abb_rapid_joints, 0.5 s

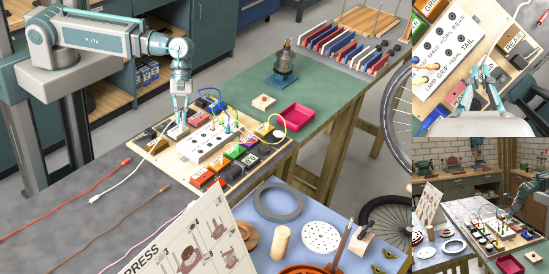R joints -23 92 9 6 -26 -83 69, 560 107 70, 32 -33 -89, -71 -71 1, 5. Torso joints 624. Camera 1369 -743 960, -49 60 -63, 75 66 5
MoveAbsJ [-22.7,92.2,8.6,6.3,-25.8,-82.5,68.6], vmax, fine, tool0;
g_MoveTo 5.0;
Set_torso [623.9];

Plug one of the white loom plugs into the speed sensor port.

MoveAbsJ [-22.7,92.4,8.6,6.2,-25.8,-82.7,68.6], vmax, fine, tool0;
g_MoveTo 19.0;
